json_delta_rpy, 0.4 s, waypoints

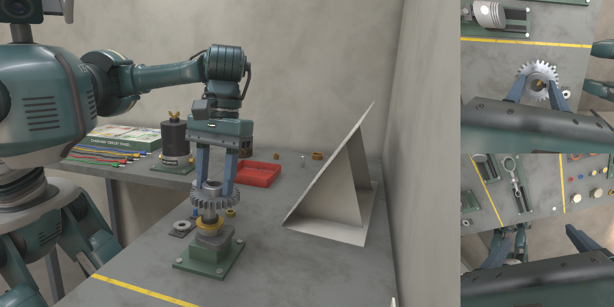R 331 -368 348, 0 0 -100, 0 -100 0, 110. L 483 -25 185, -4 -16 -99, -98 18 1, 45. Base. Camera 709 -505 406, -36 88 -29, 93 38 -1

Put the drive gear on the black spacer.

{"right": {"position": {"x": -0.5, "y": 0.0, "z": 0.1}}, "left": {"position": {"x": -28.6, "y": 36.6, "z": -5.0}, "rotation": {"roll": 0.0, "pitch": 0.0, "yaw": 0.1}, "grip": 0.32}, "base": {"forward": -0.1, "left": 0.0, "turn_left": 0.0}}
